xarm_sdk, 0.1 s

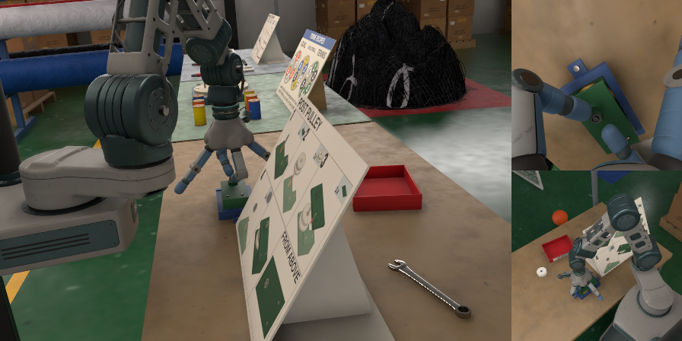R 397 132 42, 0 0 -100, 7 -100 0, 24, tips 0 -22 127, 124 0 138, 0 22 128, -124 0 139. Base. Camera 176 -928 471, 24 91 -35, 96 -28 -8
arm.set_servo_cartesian([397.0, 131.6, 42.0, -179.9, 0.0, 4.0])
arm.set_gripper_position(129)
arm.move_thumb(0.0, -21.6, 127.3)
arm.move_index(124.0, 0.0, 138.2)
arm.move_middle(0.0, 21.7, 127.5)
arm.move_ring(-123.5, 0.0, 138.6)
base.move(0.0, 0.0, 0.0)

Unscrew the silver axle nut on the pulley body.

arm.set_servo_cartesian([397.0, 131.8, 42.1, -179.9, 0.0, 4.1])
arm.set_gripper_position(77)
arm.move_thumb(0.0, -16.6, 127.3)
arm.move_index(124.1, 0.0, 138.7)
arm.move_middle(0.0, 16.7, 127.5)
arm.move_ring(-123.6, 0.0, 138.0)
